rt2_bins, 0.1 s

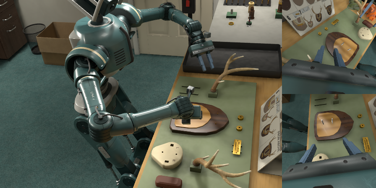R 450 -176 172, -6 64 -77, 99 14 4, 88. L 481 143 214, 43 -58 -69, -82 -57 -4, 30. Base. Camera 682 -1246 1118, -30 75 -60, 95 30 -10

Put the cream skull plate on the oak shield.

0 124 123 123 126 126 150 52 128 128 128 128 128 128 185 128 128 128
